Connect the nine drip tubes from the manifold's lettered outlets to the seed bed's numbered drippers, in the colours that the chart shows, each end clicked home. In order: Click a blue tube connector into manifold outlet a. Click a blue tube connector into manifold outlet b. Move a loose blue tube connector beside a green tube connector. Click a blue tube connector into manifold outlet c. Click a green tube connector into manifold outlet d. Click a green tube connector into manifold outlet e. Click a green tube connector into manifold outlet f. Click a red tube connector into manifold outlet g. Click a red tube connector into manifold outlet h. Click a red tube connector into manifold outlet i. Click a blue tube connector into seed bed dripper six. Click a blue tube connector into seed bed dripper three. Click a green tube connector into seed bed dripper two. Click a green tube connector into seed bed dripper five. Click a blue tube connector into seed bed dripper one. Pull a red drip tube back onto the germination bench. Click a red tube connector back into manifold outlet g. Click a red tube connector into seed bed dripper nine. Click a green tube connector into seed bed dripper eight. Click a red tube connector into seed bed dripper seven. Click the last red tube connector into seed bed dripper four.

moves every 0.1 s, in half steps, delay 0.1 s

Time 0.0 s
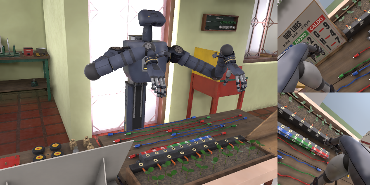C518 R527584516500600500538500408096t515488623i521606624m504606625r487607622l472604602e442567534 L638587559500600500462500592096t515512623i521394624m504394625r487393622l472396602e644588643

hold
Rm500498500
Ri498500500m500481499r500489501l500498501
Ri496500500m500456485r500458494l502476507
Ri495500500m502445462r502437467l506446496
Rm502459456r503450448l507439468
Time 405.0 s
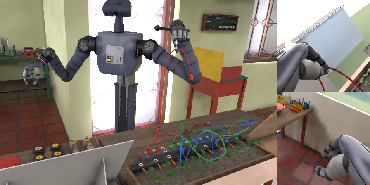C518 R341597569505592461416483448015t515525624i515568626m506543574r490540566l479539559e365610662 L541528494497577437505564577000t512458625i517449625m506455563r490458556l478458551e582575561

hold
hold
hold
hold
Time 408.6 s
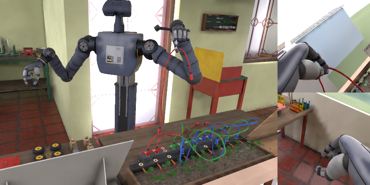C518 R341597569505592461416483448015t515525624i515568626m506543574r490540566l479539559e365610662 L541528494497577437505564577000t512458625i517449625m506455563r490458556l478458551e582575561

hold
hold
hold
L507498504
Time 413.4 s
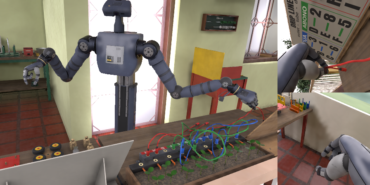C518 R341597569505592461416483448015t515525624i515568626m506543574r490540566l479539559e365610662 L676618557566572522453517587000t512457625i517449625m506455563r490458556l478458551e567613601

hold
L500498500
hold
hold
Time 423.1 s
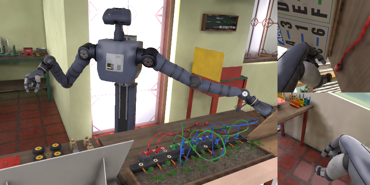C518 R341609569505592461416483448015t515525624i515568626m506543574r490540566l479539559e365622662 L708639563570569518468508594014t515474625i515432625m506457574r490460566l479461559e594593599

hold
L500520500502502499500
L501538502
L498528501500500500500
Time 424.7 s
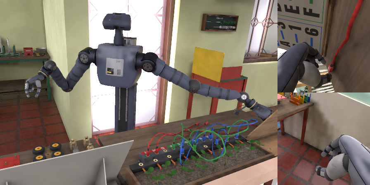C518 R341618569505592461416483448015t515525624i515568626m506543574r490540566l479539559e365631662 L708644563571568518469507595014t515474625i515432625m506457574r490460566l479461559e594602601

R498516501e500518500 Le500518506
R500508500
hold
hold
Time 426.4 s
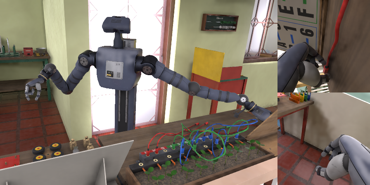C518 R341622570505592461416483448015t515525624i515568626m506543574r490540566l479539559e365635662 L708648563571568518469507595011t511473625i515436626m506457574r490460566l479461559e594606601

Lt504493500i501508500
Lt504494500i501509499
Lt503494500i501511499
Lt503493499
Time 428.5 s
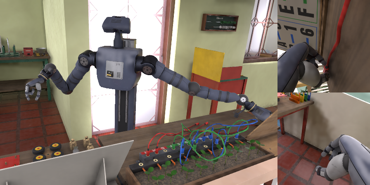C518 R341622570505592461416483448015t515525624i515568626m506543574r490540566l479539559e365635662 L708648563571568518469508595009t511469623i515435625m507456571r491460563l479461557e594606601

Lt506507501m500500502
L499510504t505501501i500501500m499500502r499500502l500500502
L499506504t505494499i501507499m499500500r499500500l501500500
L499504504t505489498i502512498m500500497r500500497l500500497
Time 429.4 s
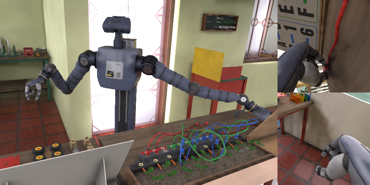C518 R341622569505592461416483448015t515525624i515568626m506543574r490540566l479539559e365635662 L708648563571568518469508595001t514464622i516440624m506456569r490460561l479460555e594606601

Lt502493499i501508498m500500497r500499497l500500498
hold
Lt502492498i501509498m500500497l500499498
Lm500499498r500499499
hold
Lt501496499i500505499
Lt500499500i500500499m500501501r500501501l500500501
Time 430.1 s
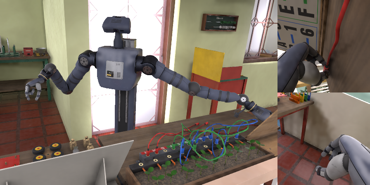C518 R341622569505592461416483448015t515525624i515568626m506543574r490540566l479539559e365635662 L708648563571568518469508595001t513464623i516440625m506456564r490459557l478459551e594606601

Lt500502500i500498500
hold
Lt501502500
hold
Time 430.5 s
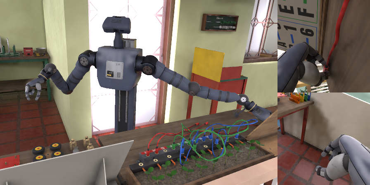C518 R341622569505592461416483448015t515525624i515568626m506543574r490540566l479539559e365635662 L708648563571568518469508595003t512466623i516439624m507457564r491459558l478459552e594606601

L501508502i500499500
L501512502
L501514502t503499501i500496501m500500510r500500508l501502507
hold
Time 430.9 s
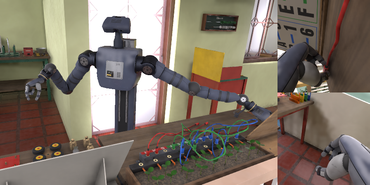C518 R341622570505592461416483448015t515525624i515568626m506543574r490540566l479539559e365635662 L708648563571568518469508595004t512466623i516439624m507457564r491459558l478459552e594606601

L501514502i499496501
Lt503498501
Lt503497501
hold
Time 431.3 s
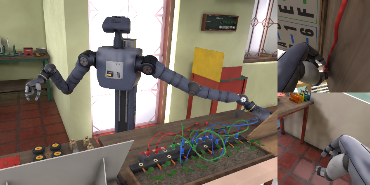C518 R341622570505592461416483448015t515525624i515568626m506543574r490540566l479539559e365635662 L708648563571568518469508595004t512465624i515436625m507457574r491460566l479461559e594606601

Lt504495500
Lt504494500
hold
Lt504497499i500501500
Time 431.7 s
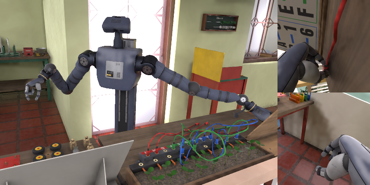C518 R341622570505592461416483448015t515525624i515568626m506543574r490540566l479539559e365635662 L708648563571568518469508595002t511463625i515436625m507457574r491460566l479461559e594606601

Lt505493498i501506499m500500498r500500499l500500499
Lt505488495i502510497m500500497r500500497l500500497
Lt505487496i502511497m500500497l501500497
Lm500500497r499500497
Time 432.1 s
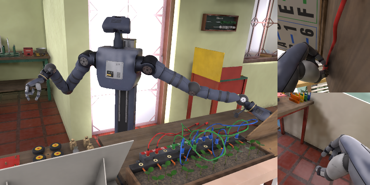C518 R341622570505592461416483448015t515525624i515568626m506543574r490540566l479539559e365635662 L708648563571568518469508595000t512461624i515437625m507457573r491459565l479461558e594606601

Lm500500497r499500497l501499498
Lm500500497l500500498
Lt504489496m500500497r500500497l500500498
R502494499 L501510502m500500497l500500498
R502484499e500486500 L501498502m500500497r500499497l500499498e500486500
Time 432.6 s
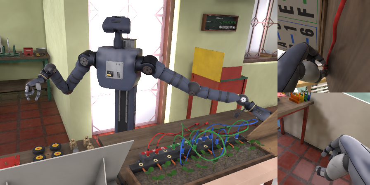C518 R341622570505592461416483448015t515525624i515568626m506543574r490540566l479539559e365635662 L708648563571568518469508595000t512460624i515437625m507456568r490460560l479461554e594606601

R504468499e502470501 L501480502e500470500
R502456499e498458499 L500460500t502491497i501510497m500500497r500499498l500499498e499460502
R498452501e495456495 L498448501t501495499i500506499m500499498r500499498e499460504
R498454501e495456497 L498450501t501497499i500505499r500498499e499460504
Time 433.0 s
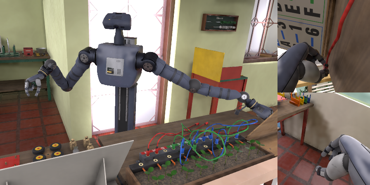C518 R342614569505592461416483448015t515525624i515568626m506543574r490540566l479539559e364629662 L709642563571568518469507595000t513460624i515436625m507456564r490459557l478459552e594600601

R500460500e500460500 L500458500t501496499m500499501r500499501l500500501e500460500
R502460499e502462499 L500462500e500462500
R500460500e502460501 L500460500m500500502e500460500
R498462501e503458503 L500460500e500458500
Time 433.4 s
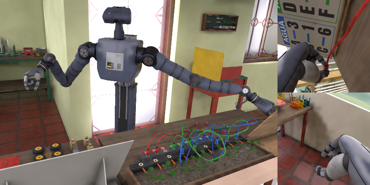C518 R342604569505592461416483448015t515525624i515568626m506543574r490540566l479539559e364620661 L708632563571568518469507595001t513461624i515436625m507455564r490458558l478459552e594592602

R498464501e503460503 L500460500e499460498
R500470500e507464504 L500468500e499462496
R500482500e510474506 L500482500e499470496
L500496500
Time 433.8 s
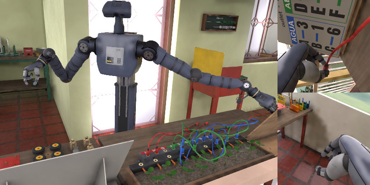C518 R341597569505592461416483448015t515525624i515568626m506543574r490540566l479539559e364611662 L708625563571568518469507595001t513462624i515436625m507456565r490458558l478459552e594582601

hold
R500500500
hold
hold
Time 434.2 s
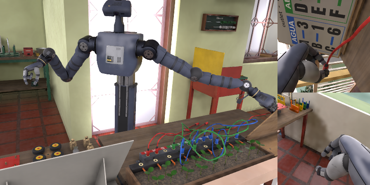C518 R341597569505592461416483448015t515525624i515568626m506543574r490540566l479539559e365610662 L708625563571568518469507595001t513462624i515436625m507456565r490458558l478459552e594581601

hold
L496486499496498501500t499494498i501506498l501500501
L491468498493498504500t499493498i501507498l501500500
L484448496490494503500m499500499
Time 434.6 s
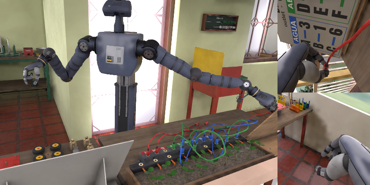C518 R341597569505592461416483448015t515525624i515568626m506543574r490540566l479539559e365610662 L708623563570569517468509594000t512461624i515437625m507455565r490458558l478459553e594582602

L478428494487490499500t501493498r500500499l500499499
L471416493485486498500
L469408494482482496500t502491497i502508498m500500499
L467408492482480496500t502490496i502510497r500499499l500500499e485526498
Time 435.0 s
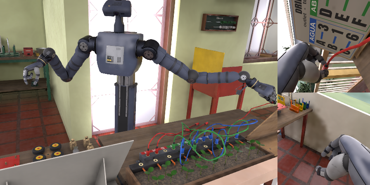C518 R341597570505592461416483448015t515525624i515568626m506543574r490540566l479539559e365610662 L703606561569571516460519590000t511461624i515437625m506456564r490458557l478458552e591587609

L469408492483480498500t502488496i502512497
L469408492483478498500t502487496i501513496m500499499
L469408492481478499500t503485495i502515495r499500499
L469406494479476499500t504484494
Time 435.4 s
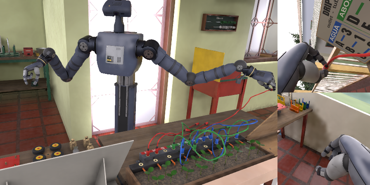C518 R341597569505592461416483448015t515525624i515568626m506543574r490540566l479539559e365610662 L695586560568571517447531579000t511461624i516438625m506455563r490457557l478459551e589591607

L470404496479476499500
L472404497477476500500
L477408498474478503500
L477414498472478503500
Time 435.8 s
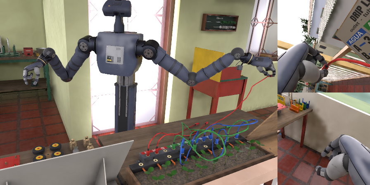C518 R341597569505592461416483448015t515525624i515568626m506543574r490540566l479539559e365610662 L689565559565574516434544561000t510460624i517438625m506455563r489457556l478459551e589589601

L475420498472478503500t504490497i501510497
L471434499472480503500t504495499i500506498
L468448498472482505500
L462470496471484508500t504493498
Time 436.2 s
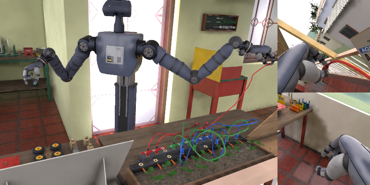C518 R341597569505592461416483448015t515525624i515568626m506543574r490540566l479539559e365610662 L683550559561579509425553540000t511461624i516438625m506455563r489457556l478459551e592584593

L453486494470484510500m500501501
L445500494470486510500t502491497e488520493
L440506493469490508500t502490497i501508498e484526496
L436512492469492508500t502488496i501510497m500500499
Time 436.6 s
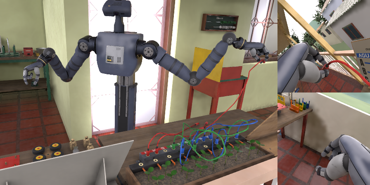C518 R341597569505592461416483448015t515525624i515568626m506543574r490540566l479539559e365610662 L671547557555583496418555518000t512461624i516438625m506456564r489457556l478459551e590585590

L433512489469494508500t503487495i501512496
L425516481469494506500t504485495i502513496
L416522473470496504500t504484494i502515495
L414528465474498505500
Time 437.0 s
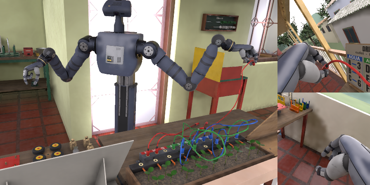C518 R341597569505592461416483448015t515525624i515568626m506543574r490540566l479539559e365610662 L655550553552582478416554500000t512461624i516438625m506455563r489457556l478459551e584594588

L415532458479498508500e463538493
L418536457484498508500
L423540458487498507500
L423544458488500509500
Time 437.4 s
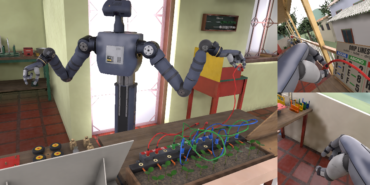C518 R341597569505592461416483448015t515525624i515568626m506543574r490540566l479539559e365610662 L637557544549580466413549490000t511461624i515438625m506455563r489457556l478459551e575603585

L422546456488500509500
L423546458488498509500
L425546460488498509500e457528495
L426546462490500511500e458526499
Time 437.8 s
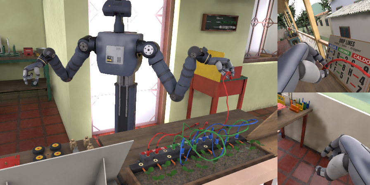C518 R341597569505592461416483448015t515525624i515568626m506543574r490540566l479539559e365610662 L619567534545580459411542484000t511461624i515438625m506455563r489457556l478459551e564611583

L426544462490500509500
L423542460488498509500
L421542459486498510500t504489497i502510497
L419540459486498508500t503494498i501506498e414530488
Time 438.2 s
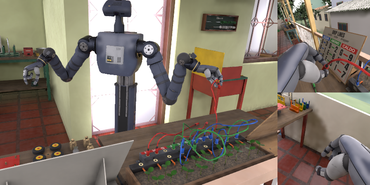C518 R341597570505592461416483448015t515525624i515568626m506543574r490540566l479539559e365610662 L602577526540579453408535480000t511461624i515438625m506455563r489457556l478459551e553617583

L417538460485500506500e407528492
L417536460485500504500m500500501e421522505
L419534461485498504500e448516516
L417536462483498505500i501506499e457512518
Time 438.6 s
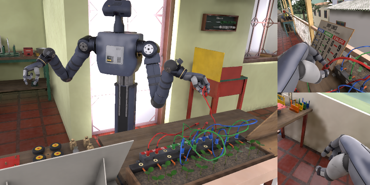C518 R341597569505592461416483448015t515525624i515568626m506543574r490540566l479539559e365610662 L584585516538574444407528475000t512462624i516438624m506455563r489457556l478459551e535623582

L417538460483498507500e448512516
L419536459485498506500e442508509
L421536461487498506500e446506506
L421538461489498507500e447502502
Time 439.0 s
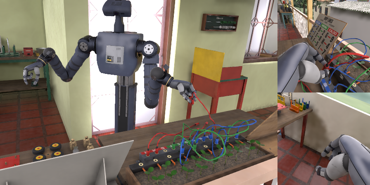C518 R341597569505592461416483448015t515525624i515568626m506543574r490540566l479539559e365610662 L566593507536568437407522470000t513461624i516437625m506456563r489457556l478459551e524625585

L421542461492494508500e445498496
L426546453494494510500e453494486
L434548445497494511500e469490475
L444550436497492511500e490486461
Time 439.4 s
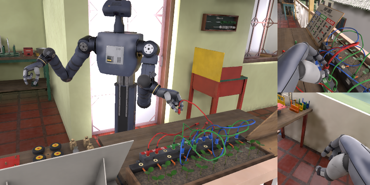C518 R341597570505592461416483448015t515525624i515568626m506543574r490540566l479539559e365610662 L549602498535567434407514465000t513461624i516437625m506456563r489457556l478459551e513625584

L454550429497492511500t500492498i501509497e497482451
L465546431499492513500t500490497i501511496e487478450
L470540435499494513500t501488496i502512496e477476452
L475536445501496510500t501486496i502513496m500499499
